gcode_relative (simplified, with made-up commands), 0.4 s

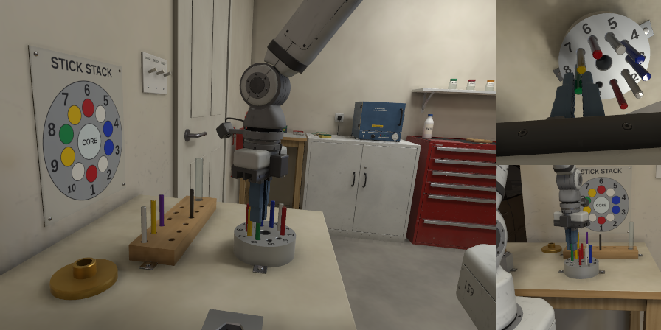R 506 -64 89, 0 0 -100, -29 -96 0, 8. Camera 398 442 283, 25 -95 -20, -96 -26 5

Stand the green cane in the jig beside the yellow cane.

G91 G1 X0.1 Y0.2 Z-5.3 A0.0 B0.0 C0.0 S0.0
